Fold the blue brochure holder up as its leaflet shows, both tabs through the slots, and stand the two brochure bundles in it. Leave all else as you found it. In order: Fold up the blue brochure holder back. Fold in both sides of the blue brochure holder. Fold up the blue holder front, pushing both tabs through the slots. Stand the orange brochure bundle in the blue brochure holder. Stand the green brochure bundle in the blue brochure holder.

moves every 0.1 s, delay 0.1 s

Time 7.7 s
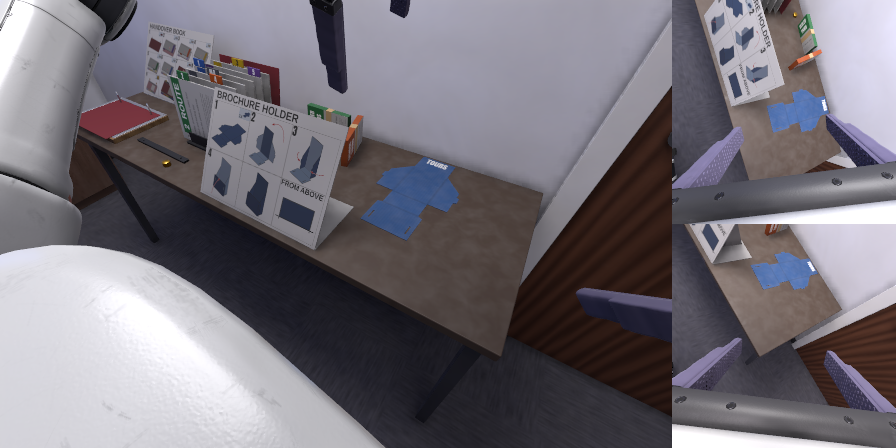C545 R577558292507578562592470527128e617549209 L513529361508585552560454566128e443509337 E540545

L499500501 B505500549
B505500556
R500500501 L499500500 B506501562
L499500500 B506501567
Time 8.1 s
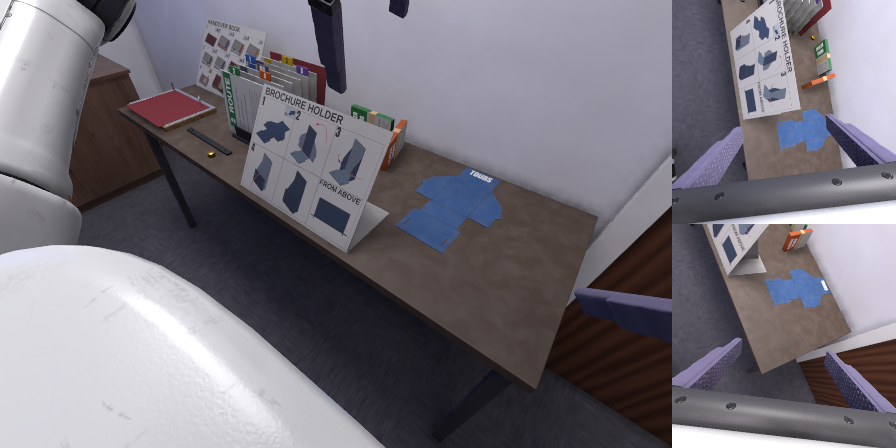C545 R577558292507578562592470527128e617549209 L513530361508585552560454566128e442509337 E540545

B507500571
B507500575
B508501578
L499500500 B508501580
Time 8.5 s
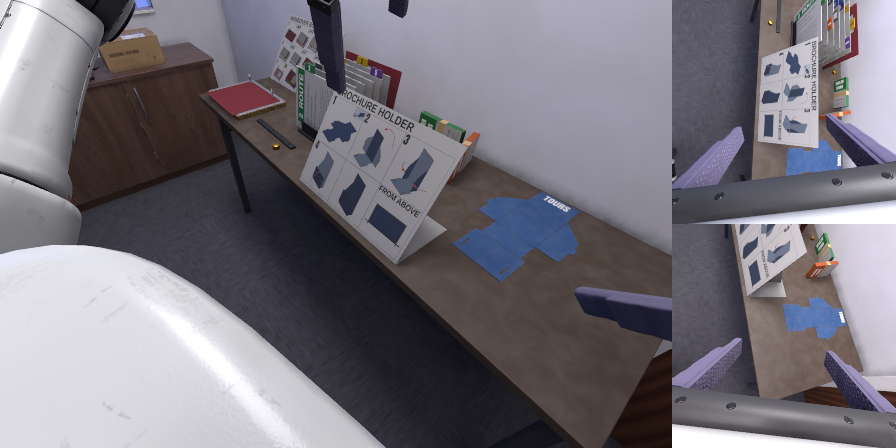C545 R577558292507578562592470527128e617549209 L513529361508585552560454566128e442509337 E540545

B508501582
B508500583
B508500583
B508501582
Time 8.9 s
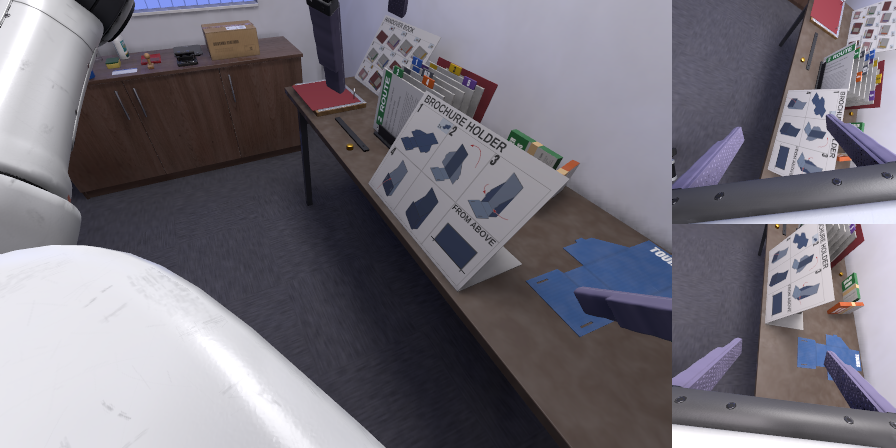C545 R577558292507578562592470527128e617549209 L513530361508585552560454566128e442509337 E540545

B507501580
B507501577
B507500574
B507500570
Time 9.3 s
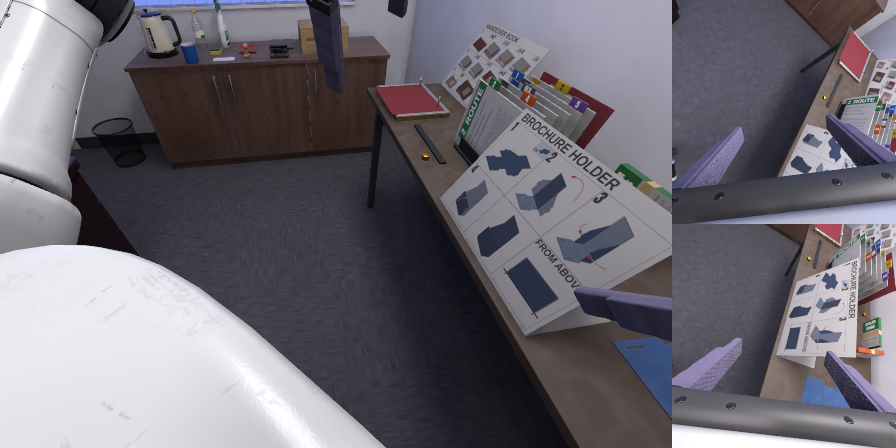C545 R577558292507578562592470527128e617549209 L513530361508585552560454566128e442509336 E540545

B506500566
B506501561
L500500500 B506500555
L501500500 B505500548
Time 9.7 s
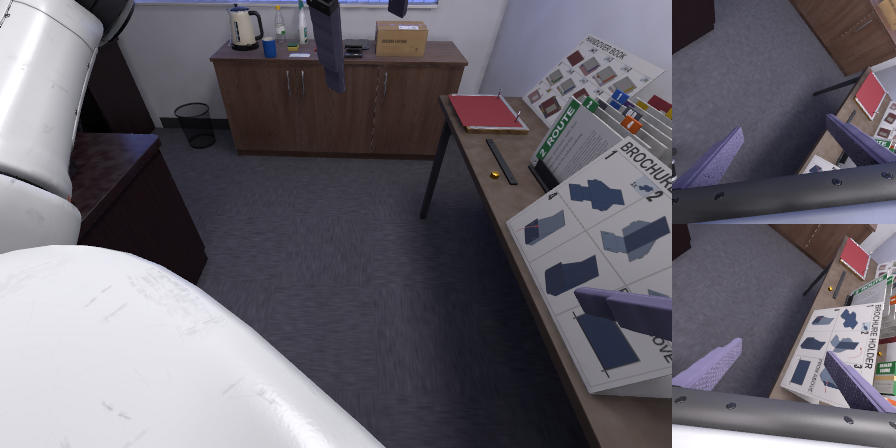C545 R577558292507578562592470527128e617549209 L513529361508585552560454566128e442509337 E540545

B504500540
B503500533
R500499499 L500500500 B502500526
B502500518
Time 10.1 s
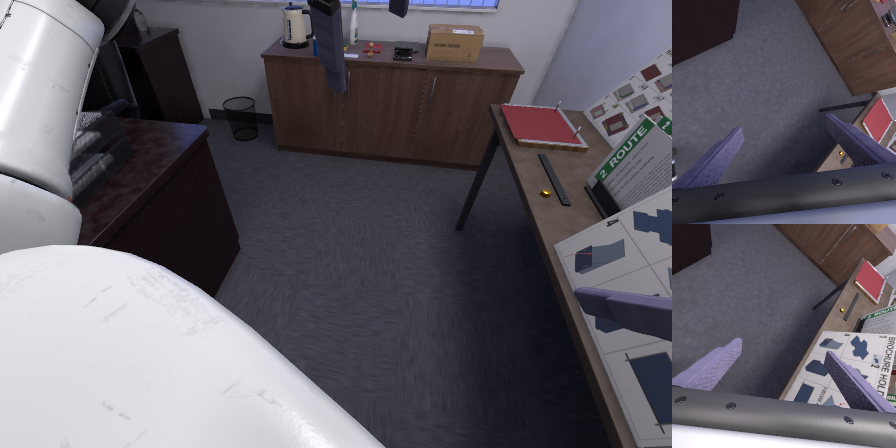C545 R577558292507578562592470527128e617549209 L513530361508585552560454566128e443509336 E540545

R501500499 L502500499 B501500510
B502500503
B508500498
B518500496
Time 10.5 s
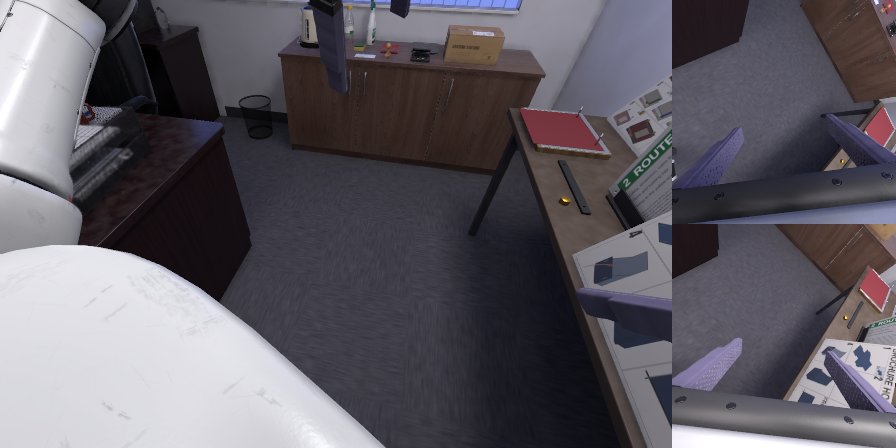C545 R577558292507578562592470527128e618549209 L513530361508585552560454566128e443509337 E540545

L501501502 B529500494
B538500492
B546500490
B553500489
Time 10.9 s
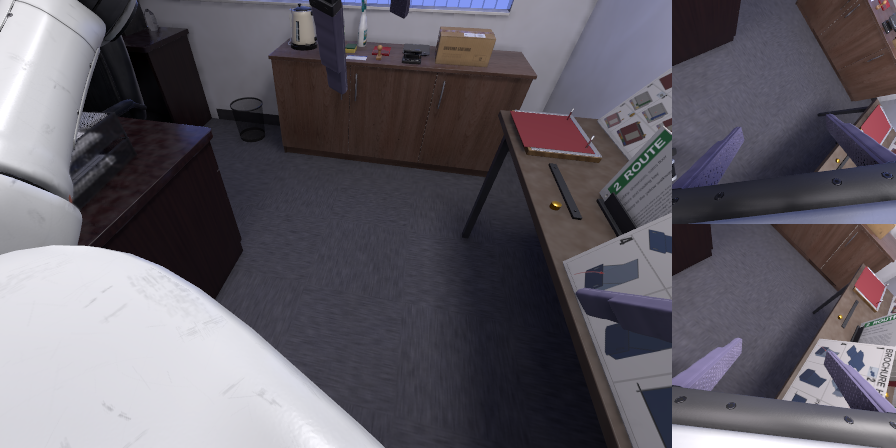C545 R577558292507578562592470527128e618549209 L513529361508585552560454566128e443509337 E540545

B559499488
B564499487
B566499486
B567499486
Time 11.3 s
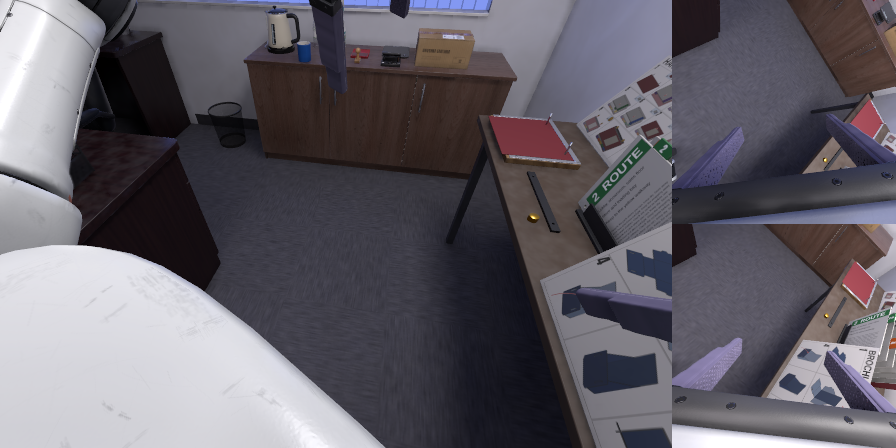C545 R577558292507578562592470527128e618549209 L513529361508585552560454566128e443509337 E540545

B567499486
B566499486
B563499487
B558499488
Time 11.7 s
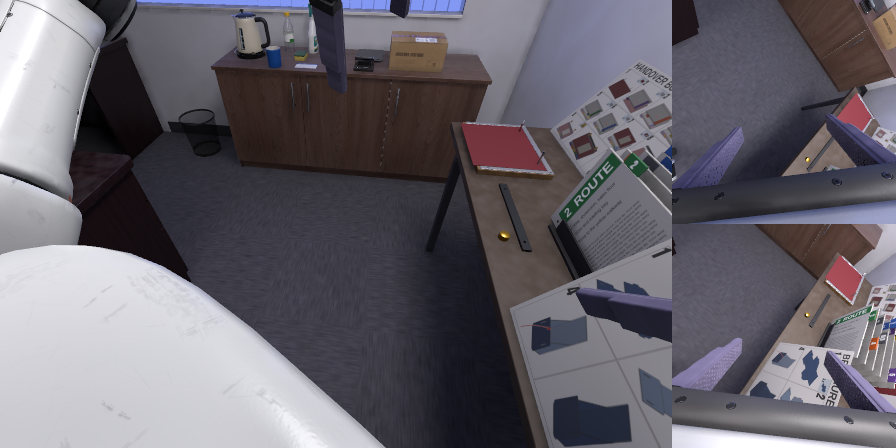C545 R577558292507578562592470527128e617549209 L513530361508585552560454566128e443509336 E540545

B552500489
B545500490
B536500492
B527500494
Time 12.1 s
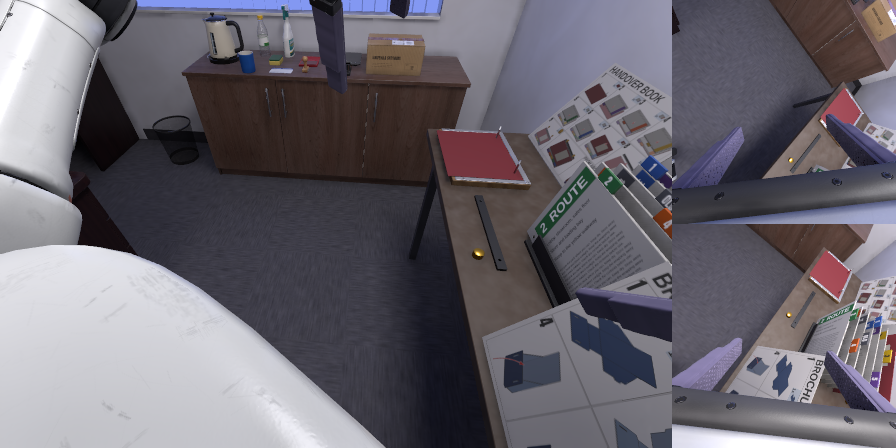C545 R577558292507578562592470527128e617549209 L513530361508585552560454566128e443509336 E540545

B517500497
B507500498
B501500497
B499500492
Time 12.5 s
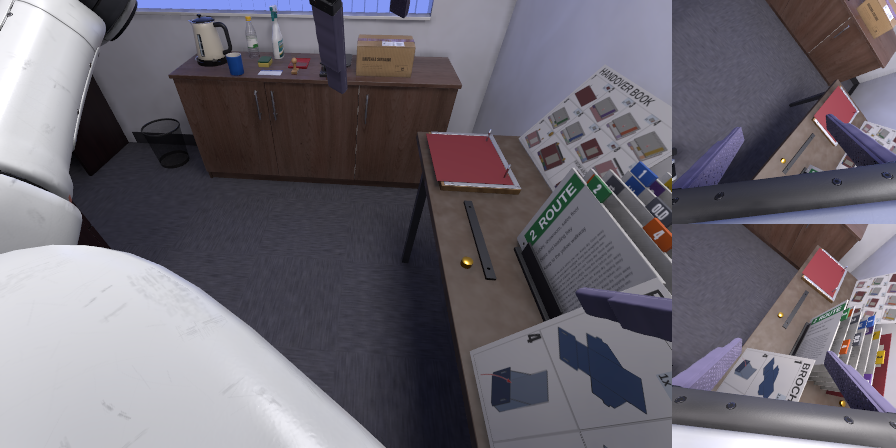C546 R577558292507578562592470527128e617549208 L513530361508585552560454566128e443509336 E540545

B500500486
B501500479
R501500500 L501500500 B501500472
B500500466
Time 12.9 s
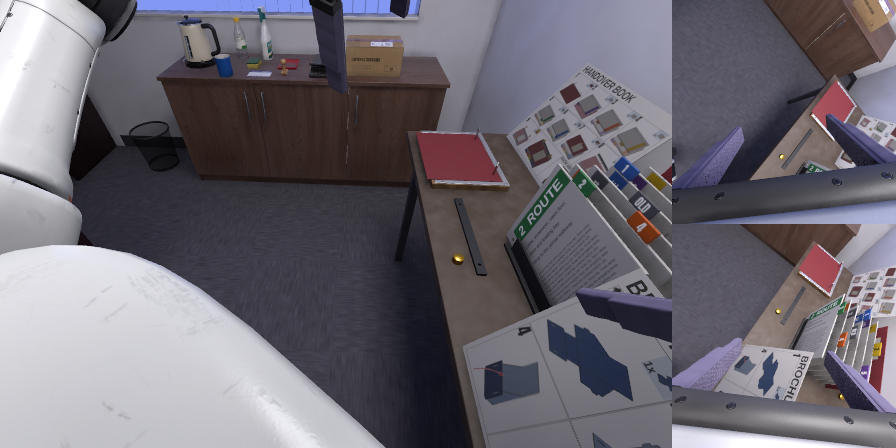C545 R577558292507578562592470527128e618549209 L513530361508585552560454566128e443509337 E540545

B500500461
R500500499 L501500500 B500500455
B500500449
B500500445
